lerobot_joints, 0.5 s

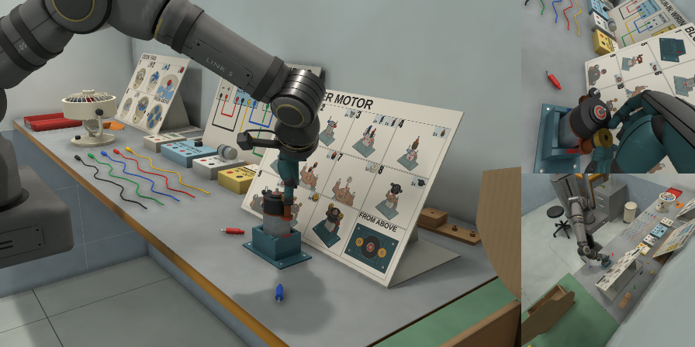R joints 44 49 6 73 36 64 -109, 497 -237 113, -1 0 -100, 64 77 0, 16, tips 14 19 90, 14 59 91, 6 37 62. Torso joints 572. Base. Camera 2 -854 411, 55 78 -30, 81 -58 -1
{"j1.pos": 44.5, "j2.pos": 49.5, "j3.pos": 6.1, "j4.pos": 72.7, "j5.pos": 36.3, "j6.pos": 64.0, "j7.pos": -108.9, "grip.pos": 20, "thumb_x.pos": 14.3, "thumb_y.pos": 19.5, "thumb_z.pos": 90.2, "index_x.pos": 14.0, "index_y.pos": 59.5, "index_z.pos": 91.5, "middle_x.pos": 5.7, "middle_y.pos": 37.0, "middle_z.pos": 61.7, "t1.pos": 571.8, "forward.pos": 0.0, "left.pos": 0.0, "turn_left.pos": 0.0}

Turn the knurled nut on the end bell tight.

{"j1.pos": 44.6, "j2.pos": 49.3, "j3.pos": 6.1, "j4.pos": 72.8, "j5.pos": 36.3, "j6.pos": 64.1, "j7.pos": -108.8, "grip.pos": 10, "thumb_x.pos": 14.3, "thumb_y.pos": 24.5, "thumb_z.pos": 90.2, "index_x.pos": 14.4, "index_y.pos": 53.3, "index_z.pos": 91.7, "middle_x.pos": 5.7, "middle_y.pos": 37.0, "middle_z.pos": 61.9, "t1.pos": 571.8, "forward.pos": 0.0, "left.pos": 0.0, "turn_left.pos": 0.0}
